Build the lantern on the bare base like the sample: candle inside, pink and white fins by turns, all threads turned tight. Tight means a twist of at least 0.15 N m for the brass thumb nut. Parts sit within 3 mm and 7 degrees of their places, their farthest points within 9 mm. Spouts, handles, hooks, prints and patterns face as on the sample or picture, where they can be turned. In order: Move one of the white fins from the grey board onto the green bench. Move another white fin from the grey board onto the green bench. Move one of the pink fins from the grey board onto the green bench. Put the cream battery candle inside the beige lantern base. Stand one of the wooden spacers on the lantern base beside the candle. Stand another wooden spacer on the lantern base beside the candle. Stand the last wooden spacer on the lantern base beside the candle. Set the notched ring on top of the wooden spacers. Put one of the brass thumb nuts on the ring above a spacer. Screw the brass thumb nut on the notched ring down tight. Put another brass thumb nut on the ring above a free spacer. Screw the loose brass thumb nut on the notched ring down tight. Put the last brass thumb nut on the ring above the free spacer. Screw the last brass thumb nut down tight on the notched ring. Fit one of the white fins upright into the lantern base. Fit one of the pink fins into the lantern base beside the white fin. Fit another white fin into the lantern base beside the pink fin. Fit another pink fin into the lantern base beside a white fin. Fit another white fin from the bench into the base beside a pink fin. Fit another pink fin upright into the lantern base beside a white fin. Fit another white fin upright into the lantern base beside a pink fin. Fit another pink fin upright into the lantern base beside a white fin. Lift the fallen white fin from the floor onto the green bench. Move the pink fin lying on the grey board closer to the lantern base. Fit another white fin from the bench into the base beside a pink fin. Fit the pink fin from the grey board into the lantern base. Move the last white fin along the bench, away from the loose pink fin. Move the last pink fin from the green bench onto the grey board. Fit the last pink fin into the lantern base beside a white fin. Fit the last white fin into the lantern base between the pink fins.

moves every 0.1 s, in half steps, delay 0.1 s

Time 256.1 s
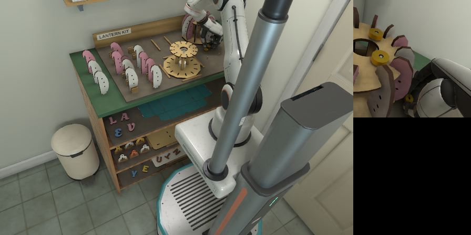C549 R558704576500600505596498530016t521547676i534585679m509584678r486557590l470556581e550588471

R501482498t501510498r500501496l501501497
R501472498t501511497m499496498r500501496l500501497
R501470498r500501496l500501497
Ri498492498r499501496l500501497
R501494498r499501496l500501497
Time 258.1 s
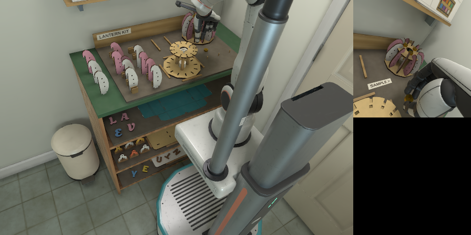C549 R534671539497600504527497596014t522548676i535584679m508583677r486561580l469560572e562559414

R447476428497448503500
R451484435497452503500
R459494446497454503500
R466504458497458503500
R473512468497464503500
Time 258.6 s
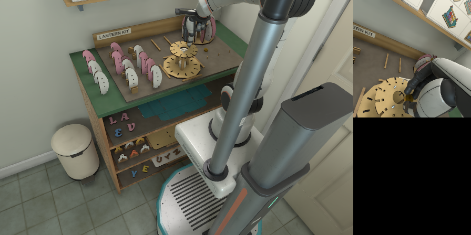C549 R522666521496600502480498598014t522548676i534584679m508583677r486561580l469560572e567559400

R484518483497478503500
R495522495497492503500
R500516500
hold
Ri497490497m500496499
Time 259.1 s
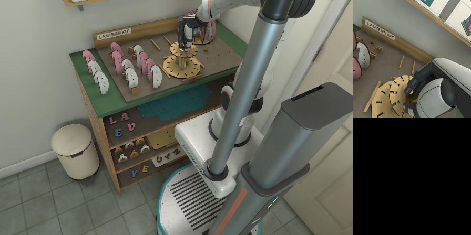C549 R519671517495600500467499594014t522548676i534583679m508583677r486561580l469560572e566559401

hold
hold
hold
R500502500
hold
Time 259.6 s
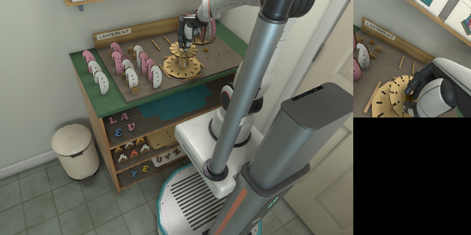C549 R519670517494600499467499594014t522548676i534583679m508583677r486561580l469560572e566559401

Rt500512497
R500498500
hold
hold
R500502500
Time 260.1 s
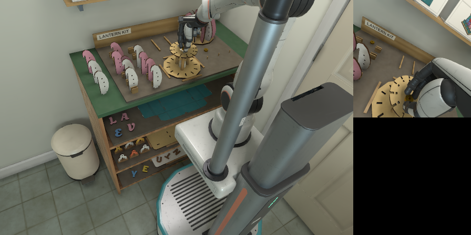C549 R518671517494600499467499594014t522548677i533583679m508583677r486561580l469560572e566559402

R500504500
R501506498
R501508498
R501510498
R502510501
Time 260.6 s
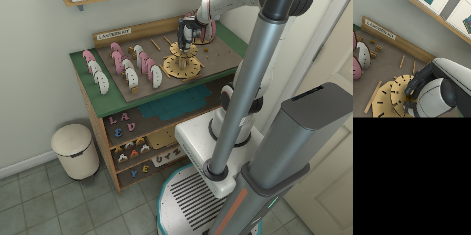C549 R518673517494600499467499594014t522548677i534583679m508583678r486561580l469560572e566559403

R502508501
R502508499
R500498500
R500496500
hold
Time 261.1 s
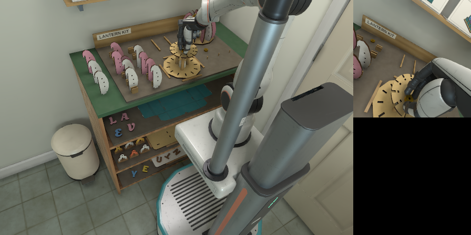C549 R518674517494600499467499594014t521547677i533582678m508583678r486561580l469560572e566559403

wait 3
R502504499500504494500t500513497m501498499
R502504499499508487500
R502504499501514490500t499510497i499492497
R502504499499520496500t500511497
R502504499498526499500
